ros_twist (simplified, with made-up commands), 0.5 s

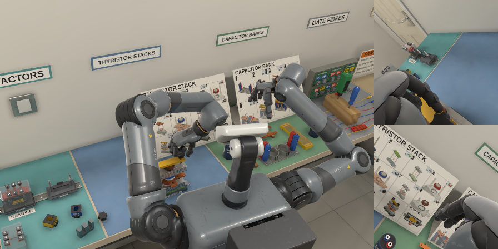R 460 -352 320, 0 0 -100, 100 0 0, 96, tips 17 -13 122, 29 106 124, 6 107 125, -18 107 121. L 447 -22 185, 1 0 -100, -29 -96 0, 22, tips 17 -20 124, 26 -73 125, 6 -44 75, -13 -40 67. Base. Camera -465 414 1126, 70 -35 -62, -39 -92 7

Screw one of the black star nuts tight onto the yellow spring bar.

right_twist: {linear: {x: 0.000, y: 0.000, z: 0.000}, angular: {x: 0.00, y: 0.00, z: 0.00}}
right_gripper: {position: 0.096}
right_thumb: {thumb_x: 0.000, thumb_y: 0.000, thumb_z: 0.000}
right_index: {index_x: 0.000, index_y: 0.000, index_z: 0.000}
right_middle: {middle_x: 0.000, middle_y: 0.000, middle_z: 0.000}
right_ring: {ring_x: 0.000, ring_y: 0.000, ring_z: 0.000}
left_twist: {linear: {x: 0.000, y: 0.002, z: 0.000}, angular: {x: 0.00, y: 0.00, z: -0.36}}
left_gripper: {position: 0.013}
left_thumb: {thumb_x: 0.000, thumb_y: -0.012, thumb_z: 0.000}
left_index: {index_x: -0.001, index_y: 0.011, index_z: -0.001}
left_middle: {middle_x: 0.000, middle_y: 0.000, middle_z: 0.000}
left_ring: {ring_x: 0.000, ring_y: 0.000, ring_z: 0.000}
cmd_vel: {linear: {x: 0.000, y: 0.000}, angular: {z: 0.000}}
